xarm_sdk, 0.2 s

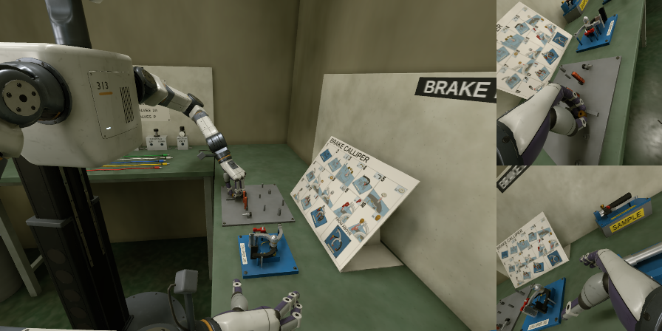R 538 -264 84, 18 91 -36, 98 -20 0, 96, tips 15 -12 123, 21 106 124, 4 106 125, -13 107 122, -28 104 102. L 408 225 22, 0 0 -100, -84 55 0, 9, tips 16 -37 124, 24 -62 126, 6 -60 125, -10 -40 59, -21 -40 53. Base. Camera 520 -575 474, -6 93 -37, 100 8 2
right.set_servo_cartesian([538.1, -264.4, 83.7, 179.7, -68.6, 79.0])
right.set_gripper_position(850)
right.move_thumb(15.0, -12.0, 123.1)
right.move_index(21.1, 105.7, 124.2)
right.move_middle(4.0, 106.3, 125.3)
right.move_ring(-12.5, 106.7, 121.6)
right.move_little(-28.1, 104.4, 102.2)
left.set_servo_cartesian([408.2, 224.6, 21.8, -179.9, 0.2, -123.3])
left.set_gripper_position(80)
left.move_thumb(15.8, -36.8, 123.8)
left.move_index(23.8, -61.8, 125.6)
left.move_middle(5.9, -59.8, 124.7)
left.move_ring(-9.5, -40.0, 59.0)
left.move_little(-21.2, -39.9, 53.5)
base.move(0.0, 0.0, 0.0)

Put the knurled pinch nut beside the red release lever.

right.set_servo_cartesian([537.8, -264.2, 84.0, 179.7, -68.6, 79.0])
right.move_index(21.1, 105.6, 124.3)
right.move_ring(-12.6, 106.7, 121.6)
left.set_servo_cartesian([409.4, 221.8, 46.2, -180.0, 0.2, -122.8])
left.set_gripper_position(0)
left.move_thumb(15.6, -42.5, 121.9)
left.move_index(22.7, -55.1, 123.5)
left.move_middle(5.8, -56.6, 123.9)
left.move_ring(-9.6, -40.6, 57.8)
left.move_little(-20.9, -40.3, 52.9)
